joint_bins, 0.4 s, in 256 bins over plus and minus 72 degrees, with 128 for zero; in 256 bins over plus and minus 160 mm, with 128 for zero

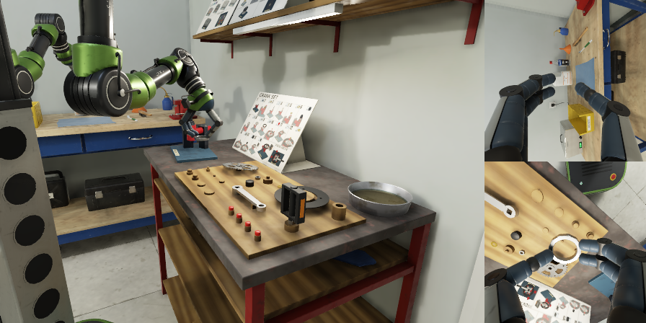R joints 0 -15 122 -42 -105 -99, 349 -295 1010, -2 -1 -100, 7 100 -1, 34, tips 0 -25 129, 12 26 131, -12 26 131. L joints 20 8 124 0 -99 0, 611 413 1241, 89 33 -30, -29 -10 -95, 30, tips 0 24 145, 12 -23 146, -12 -23 146. Torso joints 802. Base. Camera -504 -705 1223, 91 29 -30, 31 -95 1

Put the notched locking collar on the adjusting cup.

115 139 123 129 134 112 38 128 128 128 128 128 128 128 128 128 128 128 128 128 128 128 61 128 128 128 128 128 128 128 128 128 128 128 128 128
